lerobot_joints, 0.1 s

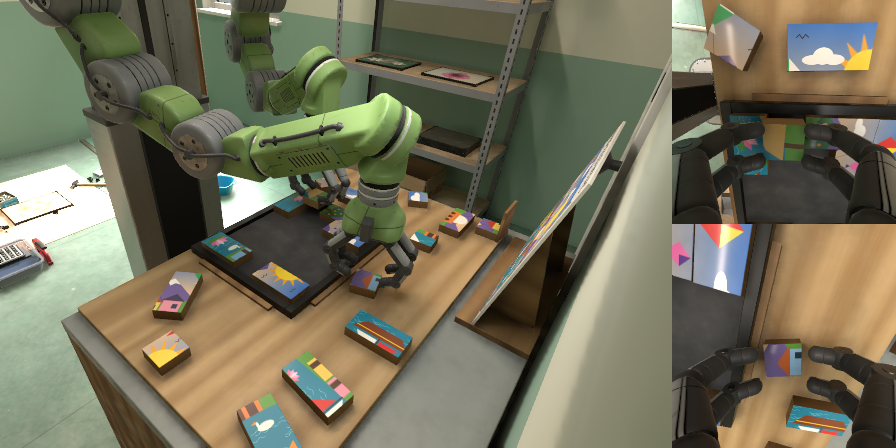R joints -14 31 24 57 121 146 118, 606 -67 889, 0 0 -100, 96 29 0, 47, tips 18 -32 131, 18 32 130, -18 32 130, -18 -31 130. L joints -24 -37 84 69 68 -157 -88, 389 59 903, 0 0 -100, 100 0 0, 38, tips 18 27 130, 18 -27 130, -18 -27 130, -18 26 130. Torso joints 688. Base. Camera 858 -512 1323, -49 68 -55, 79 61 5
{"right_j1.pos": -14.1, "right_j2.pos": 30.5, "right_j3.pos": 24.2, "right_j4.pos": 57.2, "right_j5.pos": 121.2, "right_j6.pos": 146.1, "right_j7.pos": 118.2, "right_grip.pos": 38, "right_thumb_x.pos": 18.4, "right_thumb_y.pos": -31.8, "right_thumb_z.pos": 130.7, "right_index_x.pos": 18.4, "right_index_y.pos": 31.6, "right_index_z.pos": 130.2, "right_middle_x.pos": -18.4, "right_middle_y.pos": 31.5, "right_middle_z.pos": 130.3, "right_ring_x.pos": -18.4, "right_ring_y.pos": -31.4, "right_ring_z.pos": 130.2, "left_j1.pos": -24.2, "left_j2.pos": -37.2, "left_j3.pos": 84.2, "left_j4.pos": 69.4, "left_j5.pos": 68.0, "left_j6.pos": -157.0, "left_j7.pos": -88.1, "left_grip.pos": 30, "left_thumb_x.pos": 18.4, "left_thumb_y.pos": 26.8, "left_thumb_z.pos": 130.5, "left_index_x.pos": 18.4, "left_index_y.pos": -26.8, "left_index_z.pos": 130.2, "left_middle_x.pos": -18.4, "left_middle_y.pos": -26.6, "left_middle_z.pos": 130.4, "left_ring_x.pos": -18.4, "left_ring_y.pos": 26.4, "left_ring_z.pos": 130.1, "t1.pos": 687.8, "forward.pos": 0.0, "left.pos": 0.0, "turn_left.pos": 0.0}

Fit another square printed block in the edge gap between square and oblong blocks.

{"right_j1.pos": -13.9, "right_j2.pos": 30.1, "right_j3.pos": 24.5, "right_j4.pos": 57.5, "right_j5.pos": 121.1, "right_j6.pos": 146.3, "right_j7.pos": 117.9, "right_grip.pos": 38, "right_thumb_x.pos": 18.4, "right_thumb_y.pos": -31.8, "right_thumb_z.pos": 130.8, "right_index_x.pos": 18.4, "right_index_y.pos": 31.7, "right_index_z.pos": 130.2, "right_middle_x.pos": -18.4, "right_middle_y.pos": 31.0, "right_middle_z.pos": 130.3, "right_ring_x.pos": -18.4, "right_ring_y.pos": -30.8, "right_ring_z.pos": 130.1, "left_j1.pos": -24.1, "left_j2.pos": -36.9, "left_j3.pos": 83.9, "left_j4.pos": 69.3, "left_j5.pos": 67.9, "left_j6.pos": -156.9, "left_j7.pos": -88.2, "left_grip.pos": 18, "left_thumb_x.pos": 18.4, "left_thumb_y.pos": 22.0, "left_thumb_z.pos": 128.6, "left_index_x.pos": 18.4, "left_index_y.pos": -20.2, "left_index_z.pos": 128.0, "left_middle_x.pos": -18.4, "left_middle_y.pos": -19.5, "left_middle_z.pos": 127.9, "left_ring_x.pos": -18.4, "left_ring_y.pos": 20.2, "left_ring_z.pos": 127.9, "t1.pos": 687.8, "forward.pos": 0.1, "left.pos": 0.0, "turn_left.pos": 0.0}
